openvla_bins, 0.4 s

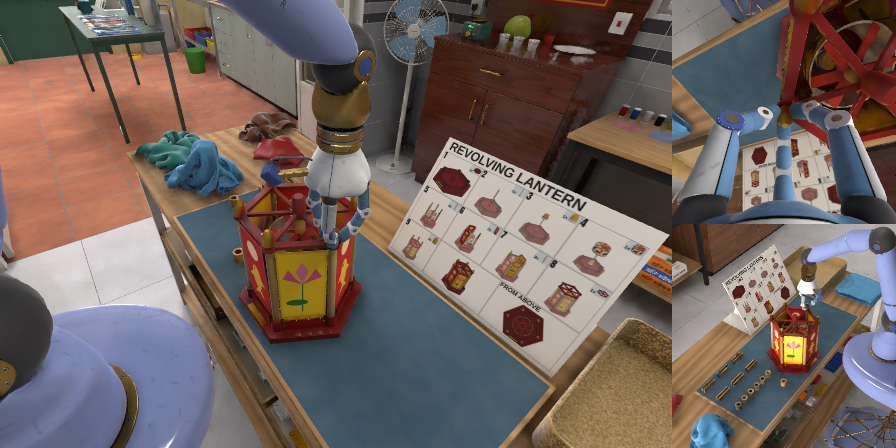R -2 17 546, -4 79 61, 25 -58 78, 11, tips 0 -13 146, 14 7 145, -10 5 145. Base. Camera 1396, 4 -79 -62

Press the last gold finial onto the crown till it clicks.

128 127 127 128 128 128 15 127 116 134 144 137 137 113 136 138 128 128 128
